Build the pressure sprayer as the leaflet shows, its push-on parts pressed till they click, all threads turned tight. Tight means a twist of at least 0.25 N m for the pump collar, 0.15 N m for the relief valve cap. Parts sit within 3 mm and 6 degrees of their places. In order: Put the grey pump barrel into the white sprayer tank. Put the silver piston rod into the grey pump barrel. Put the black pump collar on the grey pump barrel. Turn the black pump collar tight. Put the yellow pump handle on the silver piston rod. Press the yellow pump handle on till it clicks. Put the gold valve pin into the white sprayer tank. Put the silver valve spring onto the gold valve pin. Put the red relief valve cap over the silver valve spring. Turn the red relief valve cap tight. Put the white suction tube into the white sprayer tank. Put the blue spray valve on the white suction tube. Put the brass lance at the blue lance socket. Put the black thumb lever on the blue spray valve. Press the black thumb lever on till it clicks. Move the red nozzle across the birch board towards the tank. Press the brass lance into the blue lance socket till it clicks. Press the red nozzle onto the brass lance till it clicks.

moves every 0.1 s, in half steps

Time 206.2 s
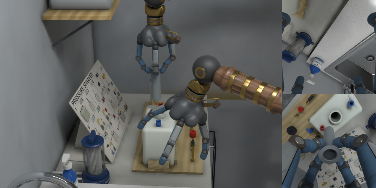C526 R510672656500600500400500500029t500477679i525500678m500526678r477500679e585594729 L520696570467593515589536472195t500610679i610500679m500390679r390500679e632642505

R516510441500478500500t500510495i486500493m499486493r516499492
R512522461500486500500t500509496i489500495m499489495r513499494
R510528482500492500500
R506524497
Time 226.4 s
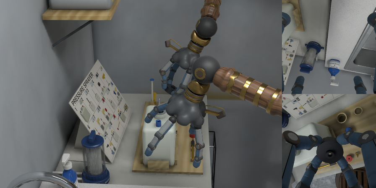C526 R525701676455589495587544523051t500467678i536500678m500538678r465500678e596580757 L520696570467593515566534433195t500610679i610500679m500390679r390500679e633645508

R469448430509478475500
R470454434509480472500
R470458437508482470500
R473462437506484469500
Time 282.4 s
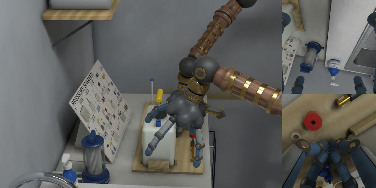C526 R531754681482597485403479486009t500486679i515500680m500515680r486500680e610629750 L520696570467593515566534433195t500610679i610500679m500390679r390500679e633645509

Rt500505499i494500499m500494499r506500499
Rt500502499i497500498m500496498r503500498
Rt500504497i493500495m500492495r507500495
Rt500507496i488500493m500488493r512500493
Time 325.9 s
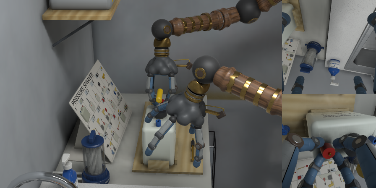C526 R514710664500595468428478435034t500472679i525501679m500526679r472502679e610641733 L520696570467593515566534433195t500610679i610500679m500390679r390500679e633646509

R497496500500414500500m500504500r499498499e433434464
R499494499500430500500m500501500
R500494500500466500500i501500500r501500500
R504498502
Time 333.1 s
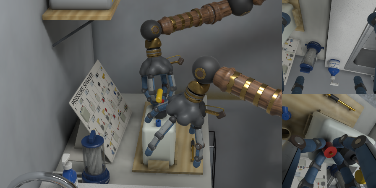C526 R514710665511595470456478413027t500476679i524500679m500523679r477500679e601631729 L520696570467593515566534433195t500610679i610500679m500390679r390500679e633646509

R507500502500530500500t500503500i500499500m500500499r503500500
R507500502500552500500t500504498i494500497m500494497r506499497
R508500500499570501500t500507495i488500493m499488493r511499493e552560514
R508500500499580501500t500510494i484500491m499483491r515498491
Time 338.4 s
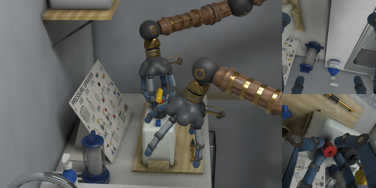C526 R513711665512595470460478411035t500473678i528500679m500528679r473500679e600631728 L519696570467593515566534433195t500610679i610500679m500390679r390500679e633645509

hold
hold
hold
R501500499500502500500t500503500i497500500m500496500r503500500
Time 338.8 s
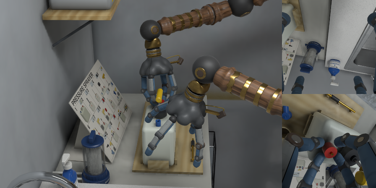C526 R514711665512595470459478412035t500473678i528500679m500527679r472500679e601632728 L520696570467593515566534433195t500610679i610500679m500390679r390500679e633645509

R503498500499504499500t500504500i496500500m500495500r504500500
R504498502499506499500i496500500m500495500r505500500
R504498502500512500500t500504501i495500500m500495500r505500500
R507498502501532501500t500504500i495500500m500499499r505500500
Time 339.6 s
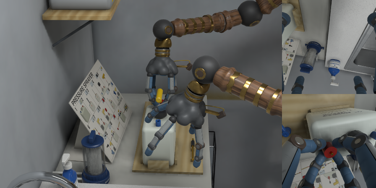C526 R514711665492595469414477454025t500478678i523499678m500522679r478501678e612644733 L520696570467593515566534433195t500610679i610500679m500390679r390500679e633646509

R507498499500578500500i486501493m499484492
R506498500500550500500
hold
Ri486502493
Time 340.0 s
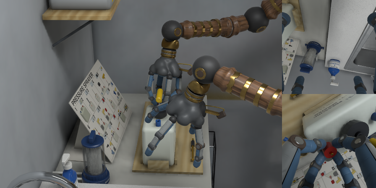C526 R514711665483595473404478481024t500478678i523499678m500522679r479501678e619651732 L520696570467593515566534433195t500610679i610500679m500390679r390500679e633646509

R503496500500500500500
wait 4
R504496502
hold
R504494502
Ri486503493m499485492r513498493
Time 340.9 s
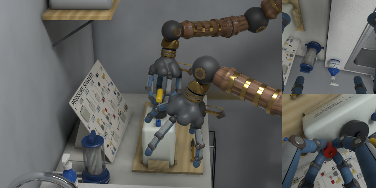C526 R514711665483595473404478481024t500478678i523499678m500522679r478500678e619651732 L520696570467593515566534433195t500610679i610500679m500390679r390500679e633646509

hold
hold
R503496503499498501500t500504498i492502496m500492496r507499497
R503494503499494501500t500501500i499500500m500499500r501500500
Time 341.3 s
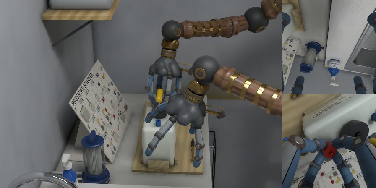C526 R514711665483595473404478481025t500478678i523500678m500522679r478500678e619651732 L520696570467593515566534433195t500610679i610500679m500390679r390500679e633646509

R503494503500486500500t500499500i501500500m500501500r499500500
R501496501500472500500t500499500i501500500m500501500r499501500
R500496503500448500500t500498499i502500499m500502499r498501499
R499498501500426500500m501502499
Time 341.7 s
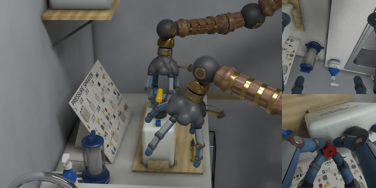C526 R514710665492595469415478452029t500476678i526500679m499525679r476500678e615647733 L520696570467593515566534433195t500610679i610500679m500390679r390500679e633646509

R499498501499416499500r498500500
R497498500499416499500m500502500r498500500
R497496500500422500500t500499500i501500500m500502500r498500500e437432469
R501496499499450501500t500498501r498500500
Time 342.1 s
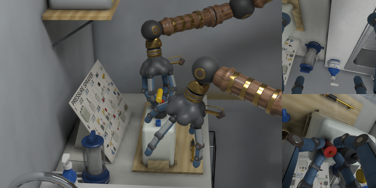C526 R513710665512595470456477413033t500474678i527500678m500527678r474500678e602634728 L519696570467593515566534433195t500610679i610500679m500390679r390500679e633646509

hold
Rr499500501
Ri501500501
hold
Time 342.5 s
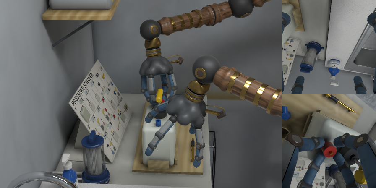C526 R514710665512594469459477412035t500473678i528500679m500527678r473500679e601633728 L520696570467593515566534433195t500610679i610500679m500390679r390500679e633646509

hold
R501500501
R501500501
R504500502
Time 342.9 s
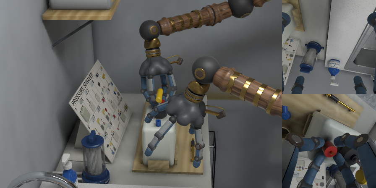C526 R513711665513594469458477412035t500473678i528500679m500527678r473500679e601633727 L520696570467593515566534433195t500610679i610500679m500390679r390500679e633646509

hold
R504498502
Rr499500500
R503498500501500501500t500504501i494500500m500496501r505500500
hold
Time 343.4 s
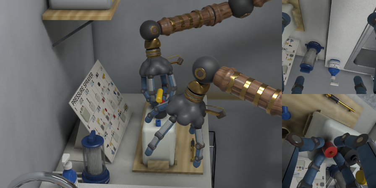C526 R514711665512595470458477412034t500473679i527500679m500527679r473500679e601633727 L520696570467593515566534433195t500610679i610500679m500390679r390500679e633646509

R504496502500502500500t500505500i494500500m500495500r505500500
R504496502500506500500t500506499i499500499m500494499r506500499
R504498502500522500500t500506500m500498500r506500500
R507498502500544500500t500502499i496500498m500497499r502500499e524520522
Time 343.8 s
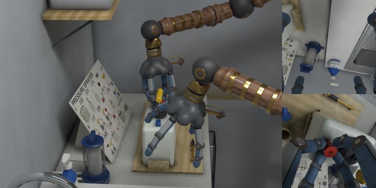C526 R514711665510595469452478415026t500478680i525500680m501524680r478501680e602634729 L520696570467593515566534433195t500610679i610500679m500390679r390500679e633646509

R508498500501562501500t500509494i482500491m499484491r513499492
R508500500500574503500t500518488i469501483m499472482r525499483
R508498500499580501500t500524485i463501477m499464476r533499477
R508496500499582501500t500522486i465501477m499466477r531499479
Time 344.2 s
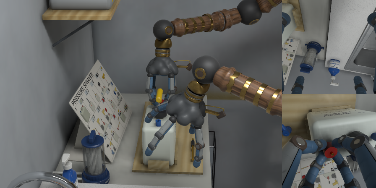C526 R514711665492595469415478452022t500480678i522499679m501522679r480501678e613644734 L520696570467593515566534433195t500610679i610500679m500390679r390500679e633646509

R507496499499570501500r531498479
R504496499497536500500
R501496501497510500500t500521487
Re496492504
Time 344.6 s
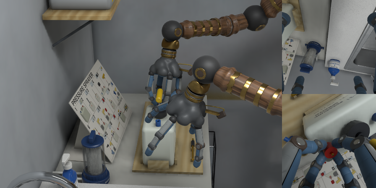C526 R514711665483595473404478481022t500480678i522499679m501522679r480501678e618650733 L520696570467593515566534433195t500610679i610500679m500390679r390500679e633646509

hold
hold
hold
Ri466502477m499465477r531497480
R504494502t500513493i478501488m499478488r519498489
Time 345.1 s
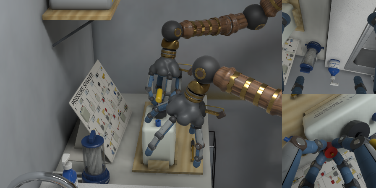C526 R514711665483595473404478481022t500480678i522500679m501522679r480501678e618649734 L520696570467593515566534433195t500610679i610500679m500390679r390500679e633645509

R504494502499498501500t500502499i496500498m500496498r504500498
R504494502499492501500t500499500i501500500m500501500r499500500
R503494503500480500500t500499500i501500500m500501500r499500500
R501496501500464500500t500499499i501500499m500501499r499500499
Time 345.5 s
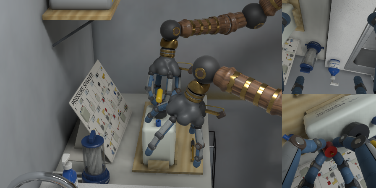C526 R514711665486595471407478470027t500478679i525500680m500524680r478501678e617648735 L520696570467593515566534433195t500610679i610500679m500390679r390500679e633645509

R501498501500440500500t500498499i501500499m500502499r498500499
R499498501500422500500t500497499i503500499m501503499r497501499
R497498500499416499500m501503500
R497498500499416499500m501502500e436436467
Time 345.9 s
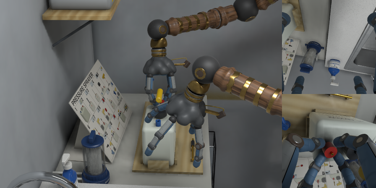C526 R514711665505595468438478424033t500475677i527500679m501527679r475502677e607638732 L520696570467593515566534433195t500610679i610500679m500390679r390500679e633645509

R500496500500428500500t500499501m500501500r498499501e443440469
R501496501500462500500t500498501r498499501
Rm499500500
Rr498499501
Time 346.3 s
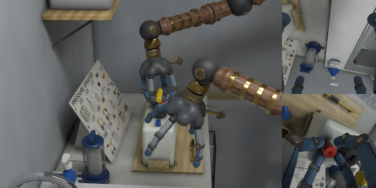C526 R514711665513595470459478412035t500473678i528500679m500528679r474501678e600631728 L520696570467593515566534433195t500610679i610500679m500390679r390500679e633646509

hold
hold
Rt500501500i499500500m500499500r501500500
R503498500500502503500t500504500i495500500m500495500r505500500
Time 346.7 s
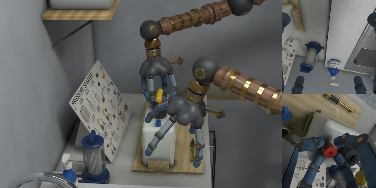C526 R514711665512595470459478412035t500473678i527500679m500528679r473500679e600631728 L520696570467593515566534433195t500610679i610500679m500390679r390500679e633646509

R503498500500506503500
R504498502499512501500t500504500i495500500m500495500r505500500
R507498502500532500500t500504500i498500500m500495500r505500500
R508500503500554500500t500499500i500501500m500499500r502500500
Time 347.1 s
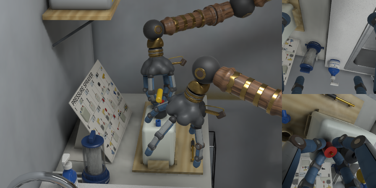C526 R514711665506595469444477421027t500478679i524499680m500524680r477501680e603634731 L520696570467593515566534433195t500610679i610500679m500390679r390500679e633646509

R508500500499570501500t500507496i487501493m500486493r513499493e549556514
R510500499499582501500t500516491i474501485m499474484r524499485
R508500500500584500500t500522486i465501477m500466477r533499477
R508498500500578500500t500521487r531500479
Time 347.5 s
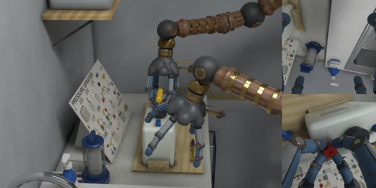C526 R514711665487595471409477466023t500480677i522499678m499522678r480501677e615646734 L520696570467593515566534433195t500610679i610500679m500390679r390500679e633646509

R506496500499552501500i467501478
Rt500519488
Rt500518490i469501481m502470481r528499482
Rt500513493i476501486m502477486r521499487
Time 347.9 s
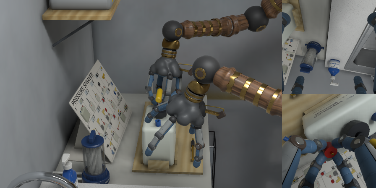C526 R514711665482595473405477481023t500480677i522499678m499522678r480501677e619650733 L520696570467593515566534433195t500610679i610500679m500390679r390500679e633646509

hold
Rr521499488
Rt500507496i486501493m501487493r512500494
R503496500500498500500t500501500i498500500m500499500r501500500
R503496500500490500500t500499500i501500500m500501500r499500500
R501498501499480501500t500499500i501500500m500501500
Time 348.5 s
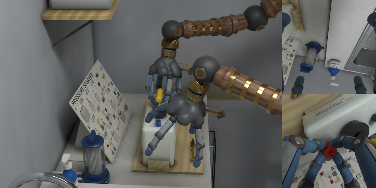C526 R514711665484595473405477478026t500478678i524499680m499524679r478500679e618650733 L520696570467593515566534433195t500610679i610500679m500390679r390500679e633646509

R501498501499462501500t500499499i502500499m500502499r499500499
R500498503500438500500t500498499i502500499r498501499
R499498501500422500500i502500499m501502499
R497498500500416500500t500499500
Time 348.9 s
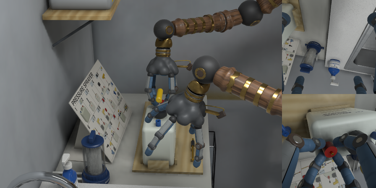C526 R514711665496595468423477440030t500476677i526499678m499526678r477501677e611643733 L520696570467593515566534433195t500610679i610500679m500390679r390500679e633646509

R497498500500414500500i501500500m500502500r498500500e433434467
R499496499500432500500t500499501r497499501e441438470
R501494501500466500500t500498501m500501501
Rt500498501i501501500
